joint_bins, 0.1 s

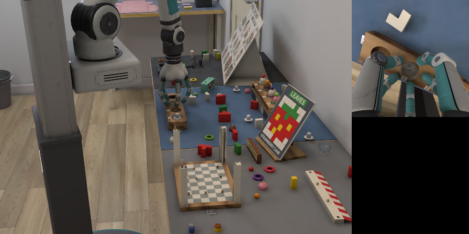R joints -29 33 136 1 11 157, 358 165 50, -1 0 -100, -64 -77 0, 51, tips 0 -34 147, 31 -10 147, 19 27 147, -19 27 146, -32 -10 146. Torso joints 751. Base. Camera -185 -1430 756, 29 86 -42, 94 -34 -3

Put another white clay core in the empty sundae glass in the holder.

129 121 129 128 134 128 59 128 131 128 127 128 128 126 126 128 130 126 128 131 129 128 128 128 128 128
